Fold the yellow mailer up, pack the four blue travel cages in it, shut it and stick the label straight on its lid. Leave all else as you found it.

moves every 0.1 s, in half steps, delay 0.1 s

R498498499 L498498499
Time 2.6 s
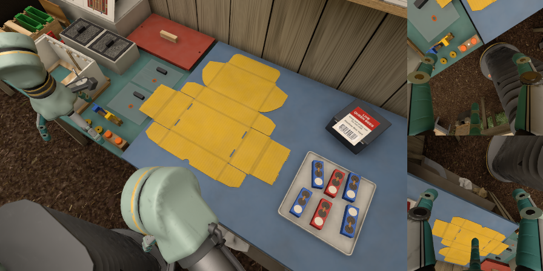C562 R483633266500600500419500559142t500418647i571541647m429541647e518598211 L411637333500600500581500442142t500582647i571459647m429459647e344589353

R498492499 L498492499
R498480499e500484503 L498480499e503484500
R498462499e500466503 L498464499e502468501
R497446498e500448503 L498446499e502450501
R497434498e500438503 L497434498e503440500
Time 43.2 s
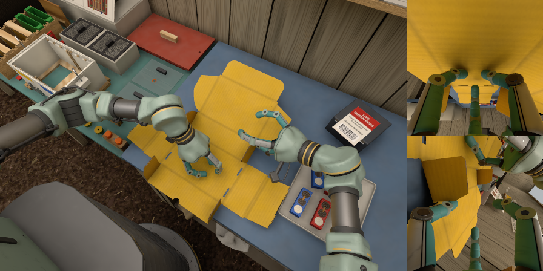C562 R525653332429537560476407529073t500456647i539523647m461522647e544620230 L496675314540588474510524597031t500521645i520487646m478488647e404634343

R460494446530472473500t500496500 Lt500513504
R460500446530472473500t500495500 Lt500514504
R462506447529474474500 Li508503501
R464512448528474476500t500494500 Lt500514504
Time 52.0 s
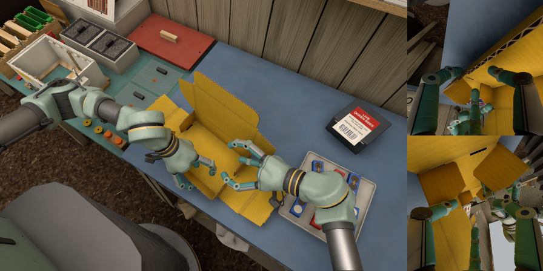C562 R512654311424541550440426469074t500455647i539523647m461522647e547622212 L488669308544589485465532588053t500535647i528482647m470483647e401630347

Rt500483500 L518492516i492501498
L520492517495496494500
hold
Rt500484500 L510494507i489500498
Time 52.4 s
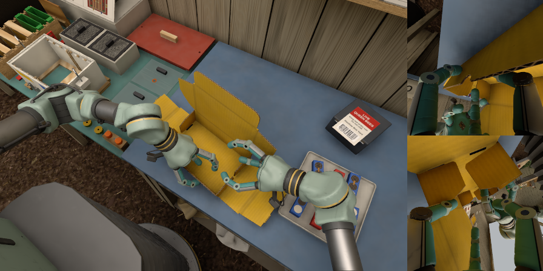C562 R512654311424541550440426469074t500455647i539523647m461522647e547622212 L491668310550584481464540584055t500535647i532483647m470483647e397633346

L505496504i489499498
hold
R497516498t500484500 Li488499498
Li488499497
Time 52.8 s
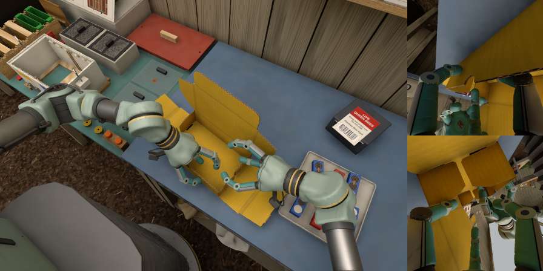C562 R512654311424541550440426469074t500455646i539523647m461522647e547622212 L492667311551584481464540584055t500535647i532483647m470483647e398633346

R495518496500500500500t500485500
R493522492512498491500 L505496504i488499497
R491526488525496483500
R489530484534496478500 L506496505i488498498
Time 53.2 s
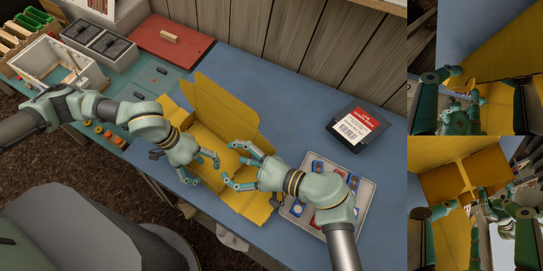C562 R512654311424541551439428467074t500455646i539523647m461522647e547622211 L492667311551584481464540584054t500535647i531483646m470483647e398633346

R489532484536496475500
R491536486536496475500
R491538488532494477500t500486501 Li490499498
R494540491519496487500t500488501
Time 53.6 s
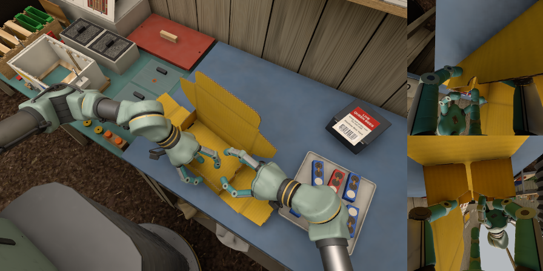C562 R511657309430540559430449451075t500454646i539523647m461522647e546625205 L492667311551584481464540584053t500535647i528482646m470483647e398633346

R496538495 Li492500499
Ri508500501 Li494501499
Rt500488500i511501501 Li495501499
Rt500488500i513500501 Li496501499
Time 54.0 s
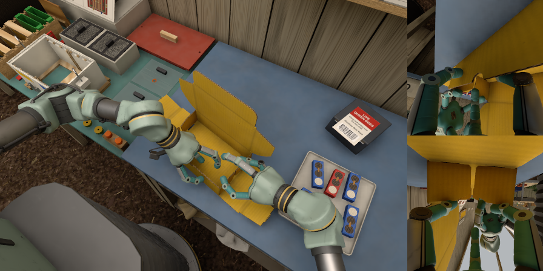C562 R510658308431538562427459444069t500455646i529525646m461522647e545627203 L492667311551584481464540584053t500535647i526481646m470483647e398633346

Ri515500502 Li496501499
R499532494t500488501i517499501 Li497502499
Ri519499501 L500498500i497502499
Ri521498501 L495494494i498502499
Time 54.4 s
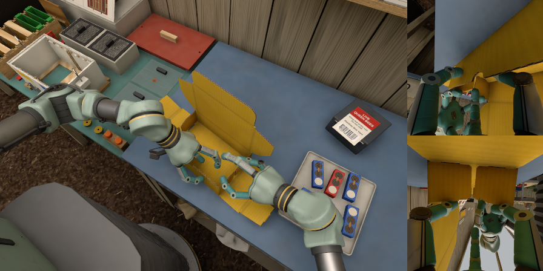C562 R510658309431538562428459444069t500456646i529526646m461522647e545627203 L492667312551584481464541584053t500535647i527482646m470483647e398633346

Ri522498501 L490484490
Ri524498501 L488460493i499501500
Ri525497501 L484436501i502500501
Ri527497500 L476414519497500500500i504499501
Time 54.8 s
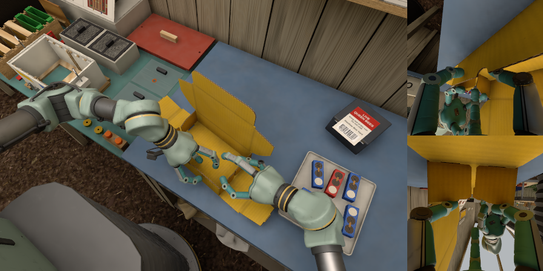C562 R510658309431538562428459445070t500456646i530526646m461522647e545627203 L491663310551584482464541584052t500535647i526483646m470483647e398632347

Ri528496500 L462406539493498502500t500505500i508497501m495497500
Ri529496499 L442412569488496503500t500513500i515493500m488493500
Ri530496499 L427428593481492506500t500514500i514493500m488493500
Ri531495499 L414450610476492505500
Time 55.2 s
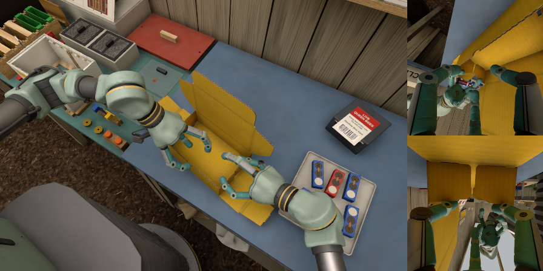C562 R510658308431538561428458445071t500455646i531526646m461522647e545627203 L484648318551584479462544582069t500543647i536479647m463479647e394624352

Ri532495499 L409470620474492505500i505497500
Ri534495498 L407488623475492504500
Rt500489501i535495498 L407500623476490505500
Ri536495498 L408512621476490505500
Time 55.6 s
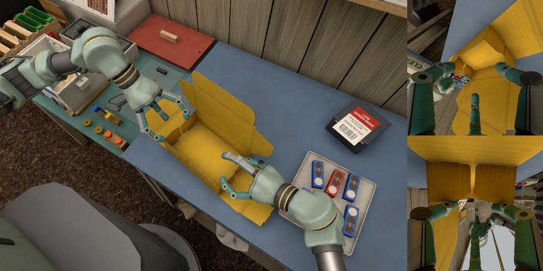C562 R510658308431538561428457445071t500455647i532525646m461522647e545627203 L468643338550581469457554572083t500550647i543475647m457475647e375619356

Ri537495497 L409522620475490507500
Ri538495497 L412538619474490505500
Ri539494496 L422552612474490505500
Rt500490500i540494496 L440574592476490505500
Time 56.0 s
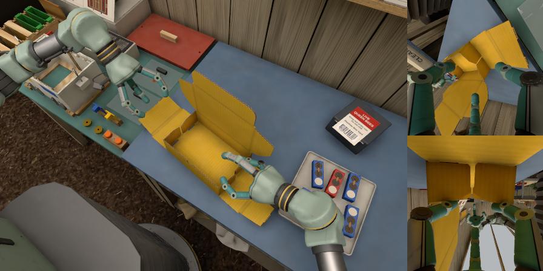C562 R510658308431538561428457446071t500455647i533524646m461522647e545627203 L452648358550577460451563561083t500550647i543475647m457475647e361617356

Ri541494495 L464588565479492505500
Ri542494495 L487590530486494505500
Ri543494494 L503576510
Rt500491500i544494494 L507546498499498502500
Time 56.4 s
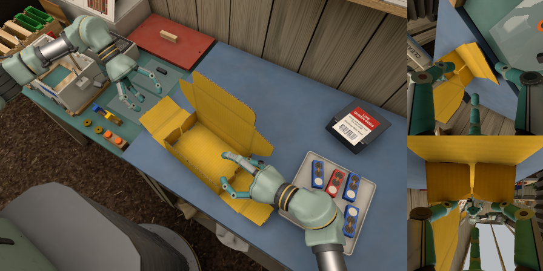C562 R510658309430538561428456446071t500455646i534523646m461522647e545626203 L445662368550573453447568550083t500550647i543475647m457475647e359620354

Ri545494494 L505522496
Ri545494493 L504504498500500500500
Rt500491501i546494493
Ri547494492
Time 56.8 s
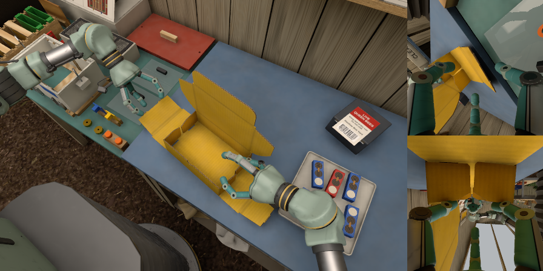C562 R510658309430538561428455446072t500455646i534523646m461522647e545626203 L446666368550573453447568550083t500550647i543475647m457475647e360623353

Ri548494492
Ri548493492
Ri549493491
L502496497
Rt500492501i550493491
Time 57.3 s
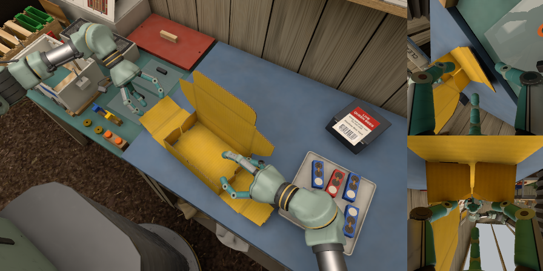C562 R510658309430538561428455446072t500455646i535523646m461522647e545626203 L446666368550573453447568550083t500550647i543475647m457475647e361623354

hold
Ri551493491 L502498497
Ri551494490
hold
hold
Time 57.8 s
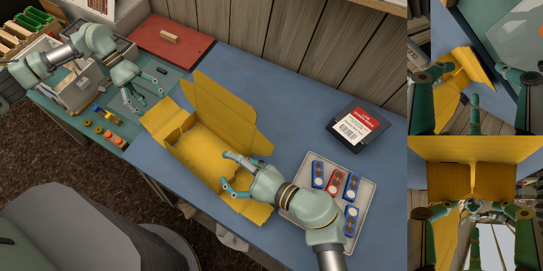C562 R510657309430538561428455446073t500455647i536524647m461522647e545626203 L446666368550573453447568550083t500550647i543475647m457475647e361623354

Ri551494490
Ri551494489 L505502496
L515508486
Ri552494489 L527516477
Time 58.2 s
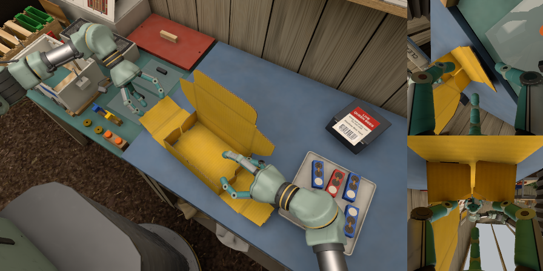C562 R510657309430538561428455446073t500455647i536524647m461522647e545626203 L447666368550573453447568550083t500550647i543475647m457475647e361623353

Ri552494489 L533514469
Rt500493500 L535508466t500501500i501499500m499499500
Ri552494489 L541500461
L545496456t500502500i502499500m498498500
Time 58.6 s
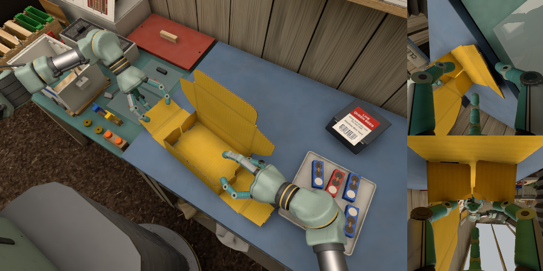C562 R511657309430538561428455446073t500455647i536525647m461522647e545626203 L452669363550573453447568550084t500550647i544475647m457475647e363626353

L549494454t500502500m498499500
Ri552495489 L548494451t500503500i503498500m497498500
L546492454t500503500
L541492458t500505500i504498500m496498500
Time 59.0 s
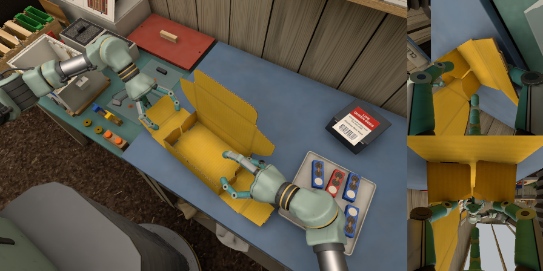C562 R511657309430538561429455446073t500455646i536525647m461522647e545626203 L460668355550573453447568550090t500553647i546474647m455473647e367628352

L534486468t500504500
L526478475t500505500i504498500m495498500
L520466480495502496500t500502500i503498500m497498500
Ri552495489 L519458481493502492500t500502501i505497500m495497500
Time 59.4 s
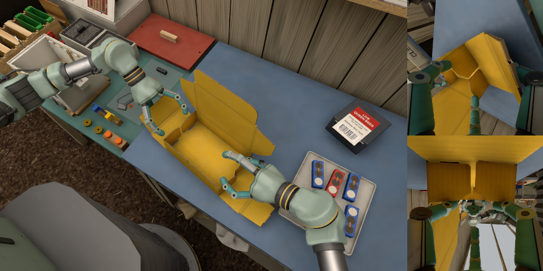C562 R510657309430539561429455446073t500455646i537525647m461522647e545626203 L465666351550573454446568550102t500564646i549472647m450472647e370629352

L517452483487502488500
L517456483486500485500t500495501
L511470488t500493501
Lt500492501
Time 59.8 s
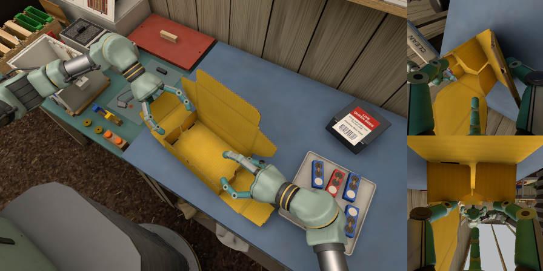C562 R511657309430539561429455446074t500455646i537525647m461522647e545626203 L467658348554567449451574546111t500567646i553469647m447469647e371628352

Lt500493501
Lt500494501
Lt500495500
L501498498
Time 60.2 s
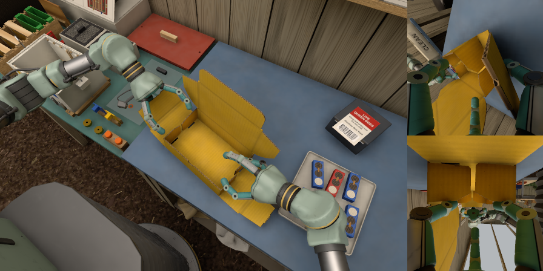C562 R511657308430539560429455446074t500455646i537525647m461522647e545626203 L468657348555566448452575545108t500562647i554469647m447469647e371629352

hold
L500494500494502495500t500501500i502498500m498499500
Rt500494501 L498490503485502484500
Ri551494489 L492486507475500474500t500504500i504498500m496498500
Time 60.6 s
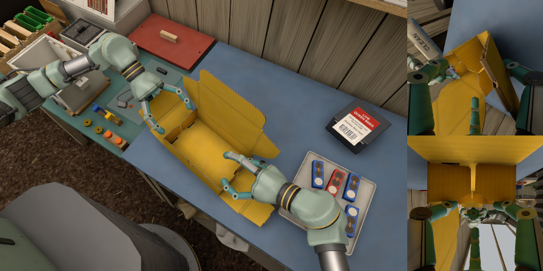C562 R511657308430539560429455446074t500455646i537525647m461522647e545626203 L468657348555564447453577544109t500562647i554468647m446469647e371629352

L490484510469500467500t500503500
L489482512468500466500t500506500i505497500m495497500
L489482512466500465500t500505500
L487484510468500466500t500505500i504498500m496497500
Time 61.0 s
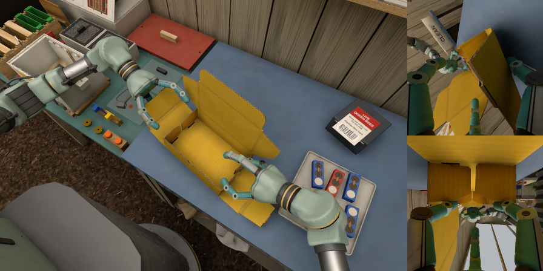C562 R511657308430539560429455446074t500455647i537525647m461522647e546626203 L466654349565543438469590530121t500570646i559466647m441466647e369634349

L487488510468500466500t500503500
L491490508470500470500t500502500i502499499m498499499
L495490506471500471500t500500501i501499500
Ri550493490 L500492500475500477500
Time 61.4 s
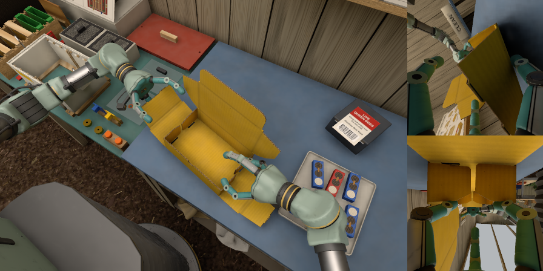C562 R511657308430539560429455446074t500455647i537525647m461522647e546626203 L464651351571518432487598513130t500577645i562465647m439464647e368639346

L502492497480500480500t500496502m499500500
L507492490486500485500t500494502
L512492487490500490500t500493502
L515492483495500494500t500493501
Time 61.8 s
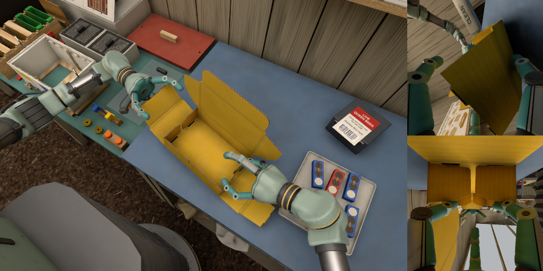C562 R511657308430539560429455446074t500455647i538525647m461522647e546626203 L464650351572503431498600502131t500577646i562464647m437464646e371643344

L519496481t500493501
Ri535493496m501500500 L518496479t500494501
Rt500506499i504492500m507496499 L518498479t500495501
Rt500513498i491489498m514492497 L516498482t500495501
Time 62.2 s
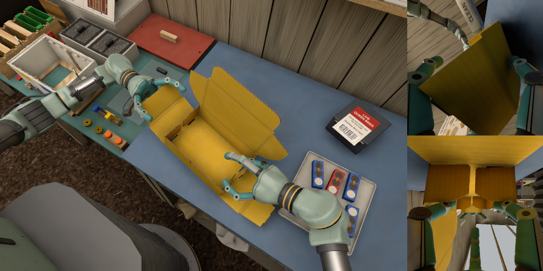C562 R512658308430540560429454447076t500451647i537525646m462522647e546626203 L467649349573501431500600501129t500574646i562464647m437464646e372644342

Rt500517497i485486496m518489495
Rt500509499i495488499m509495498 Lt500493502
Rt500499500i505493501m499501500
Rt500492502i513499503m492505502 Lt500492502i500500499
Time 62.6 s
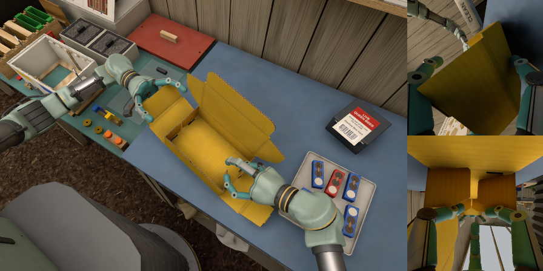C562 R511660308431540560428457446040t500470644i519519642m477514643e545627203 L468649348573502432499600502130t500575646i562464647m437464646e372645342

Rt500490502i515500503m491505502 Lt500491502
Ri516501504m493504502
Lt500491502m501501501
Rt500491502i517501504m497502501 L508500489t500491502i501501500
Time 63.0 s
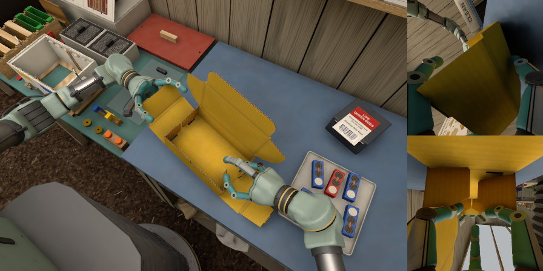C562 R511660308431540561427458446049t500467644i519519642m468519646e545627202 L468649348573502432499600502130t500574646i562464646m437463646e372644342

Rt500490502i517502504m497501500 Lt500490503
Ri518502504m497501500
Rt500490502m497501500
Ri518502504 Lt500490502i500500501
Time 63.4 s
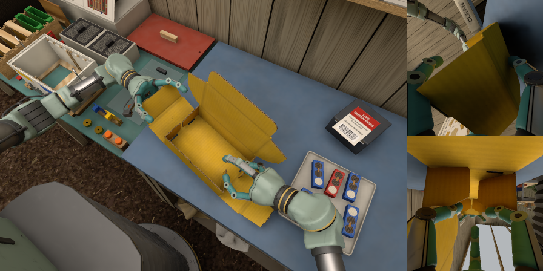C562 R511660308431539561427458446053t500465645i519520643m464520646e545627202 L468649348573502432499600502129t500573647i563464646m437463647e372644342

Rm498501500 L509500487495502496500
Lm502502501
Ri519502503 Lm502502500
Rt500492501 L509498487i499500500
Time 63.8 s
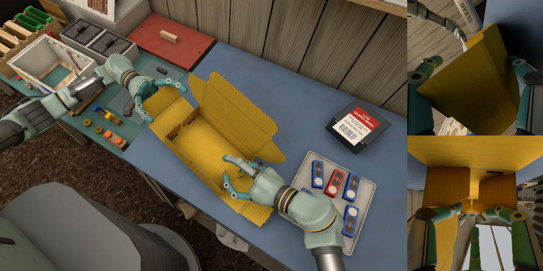C562 R511660308432539561427458446055t500464645i519520643m463521646e545627202 L468649348573502432499600502128t500572647i563464647m438463647e372644342

Lm501502500
hold
Rt500492501i518501504 Lt500492501i499500500
hold
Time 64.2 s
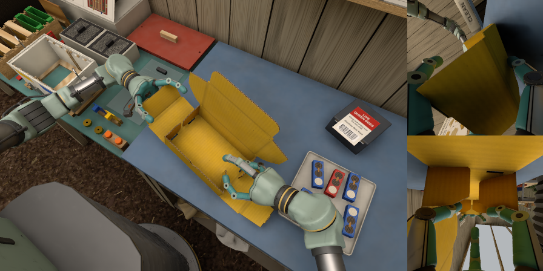C562 R511660308432539561427458446057t500464645i521522643m462521646e545627202 L468649348573502432499600502127t500571647i563464647m439464646e372645342

Lt500493501m500502500
Li499501500
Lm499501500
Lt500494502m499501501
hold
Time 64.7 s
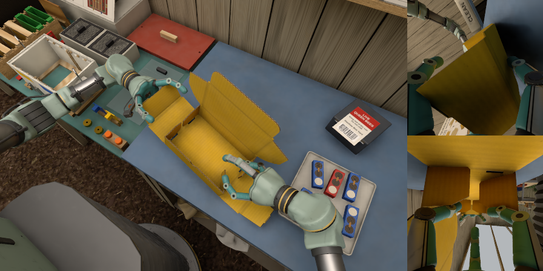C562 R511660308432539561427458446058t500463645i521522643m462521646e545627202 L468649348573501432499600502126t500571647i561464647m438465646e372645342

L507500490497502500500i501500501m500501501
L502502494504502505500i501500500
L500506497509502512500t500493501
L498508499514502518500m501501500e497486510
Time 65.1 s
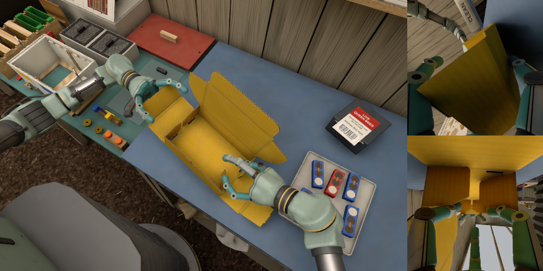C562 R511660308432539561427458446058t500463645i521522643m462521646e545627202 L468649348573503432498600502128t500572647i562464647m437464647e372644342

L496508502518500523500
L495508504524500528500t500496500m501501500
L492508507529500529500t500501500i499500500m501500500
L492514507529500529500
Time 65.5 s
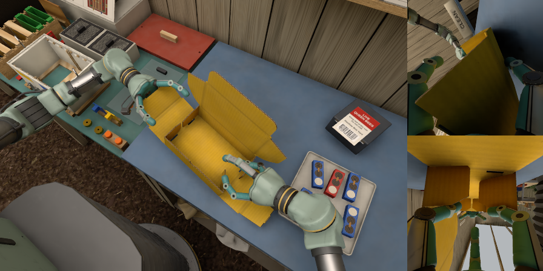C562 R510660308432539561427458446058t500463645i522523644m462521646e545627202 L467651348571518432486598512124t500567648i562464647m438465647e370641344

L492518507529500529500
L492524507527500530500t500495500i492505501m508504501
L491524508529500531500t500488501i483510502m517509502
L490528510527500530500t500479500i472516501m528516501
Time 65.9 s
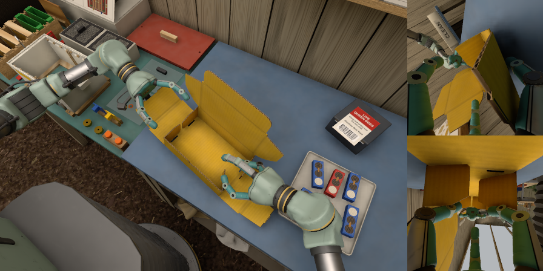C562 R510660308431539561427458445059t500463645i523523644m462521646e545627202 L466655350566541437470591528122t500568648i560465647m439466647e368635348

L487528510525500526500t500480499i474515499m526515499
L486528512523500522500t500508498i510495498m491495498
L485526514522500521500t500513499i517490499m483490499
L484524515519500519500m482489499
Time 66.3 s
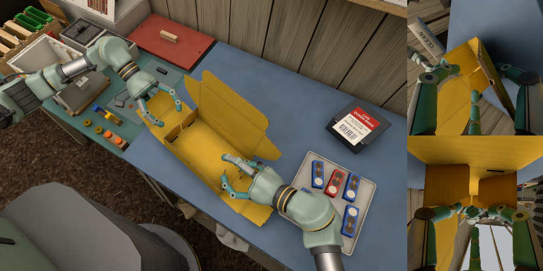C562 R510660308431539561427458445059t500463645i523523644m462521646e545627203 L464660352558560445456580541072t500549647i536479648m464479648e368630351

L485520514514500515500
hold
hold
L500500500
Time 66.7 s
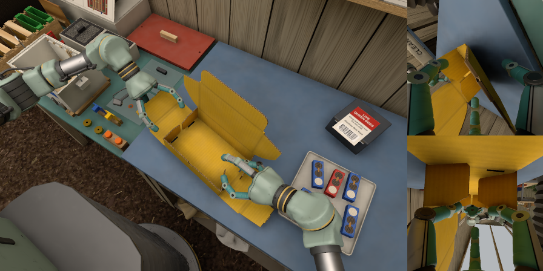C562 R510660308431539561428459445059t500463645i523523644m462521646e545627203 L461665355552570451449571548109t500563647i554469647m446469647e367628352

hold
hold
R498522499498496503500
R495522504498492503500
R491524506496488502500
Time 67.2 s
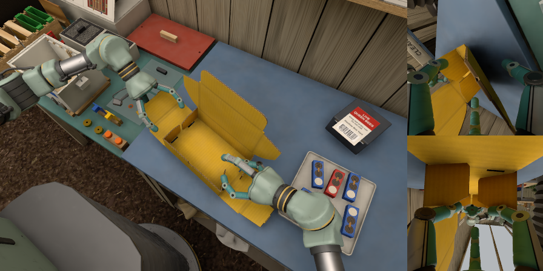C562 R510660308431539561428459444059t500464645i523523644m462521646e545627203 L461665355552570451449571548109t500563647i554469647m446468647e367628352

R491524508496486502500
R490526510496484502500
R488526509498484503500
R492526507
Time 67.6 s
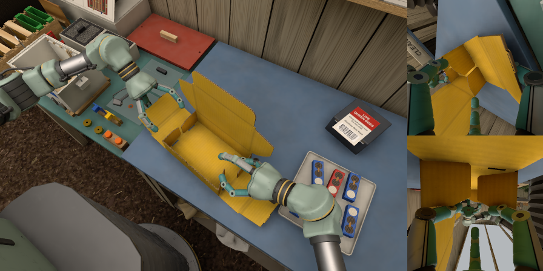C562 R508660310426539555433458439058t500465645i524523644m462521646e545628207 L461665355552570451449571548109t500563647i554469647m446468647e367628352

hold
hold
R498526499496498502500
hold
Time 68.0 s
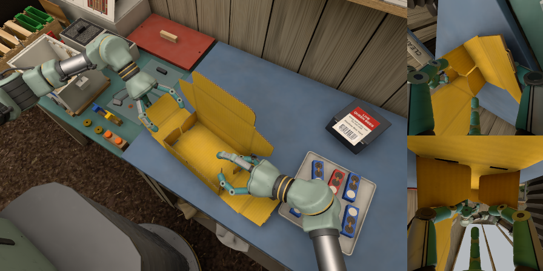C562 R507660310424539553435459437059t500465645i525523645m462521646e545628210 L461665355552570451449571548109t500563647i554469647m446468647e367628352

hold
hold
L509490492t500503500i502499500m498499500
L517480483t500504500i504498500m496498500
L521466478t500505500i504498500m495498500
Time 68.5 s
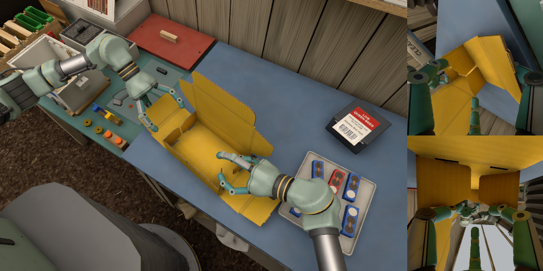C562 R507660311424539552435459436059t500465645i525523645m462521646e545628211 L461665354552570451449571548110t500563647i554468647m446468647e367628352

L520458480
L519452481t500505499i504498499m496498499
L520452480497500498500
L523454479495500496500t500504500i504498500m497498500
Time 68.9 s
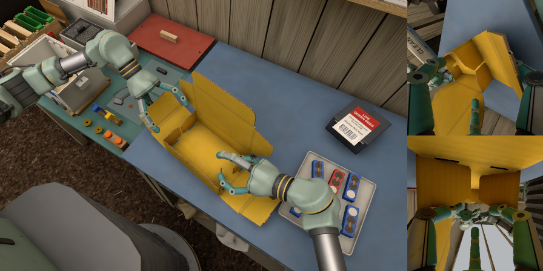C562 R507660311424539552435459436059t500465645i525523645m462521646e545628211 L464659351552570451449571548121t500570646i558466647m441466647e369626353

L523458479492500491500
L519462481488500486500i502499500
L513468485481500479500
L510474490475502474500t500496501
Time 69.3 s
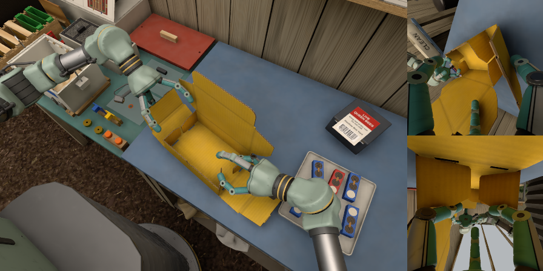C562 R507660311424539552435459436059t500465645i525523645m462521646e545628211 L468651348555566449452575545131t500577645i562464647m438464647e371625354

L506478495470502470500t500495501
L505486496477500478500t500495502
L502494497t500495501
Lt500496501
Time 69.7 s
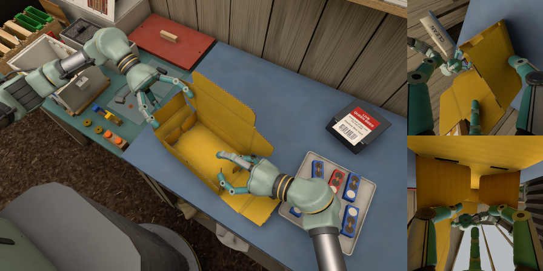C562 R507660311424539552435459436059t500465645i525523645m462521646e545628211 L469646347563549440464587534129t500574646i563464647m438464647e370630351

hold
hold
hold
hold
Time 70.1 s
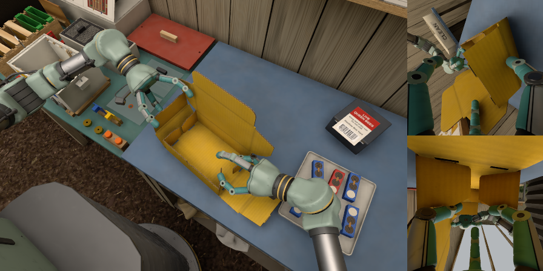C562 R507660311424539552435459436059t500465645i525523645m462521646e545628211 L469646347564547439465588532127t500570647i563464647m438464647e370631351

L501500498488500489500t500500501
L503500500478500476500
L500502500469500467500t500501500
L499506502466500465500
L499508502466500465500
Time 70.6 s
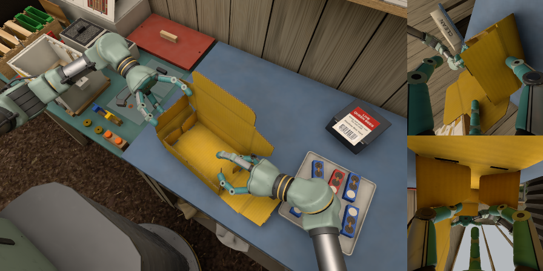C562 R507660311424539552435459436059t500465645i525523645m462521646e545628211 L469646347568535436474594524127t500570648i563464647m438464647e370635349

L499512502468500466500t500501500
L499512502473500470500t500501500
L499514502476500475500
L503512500
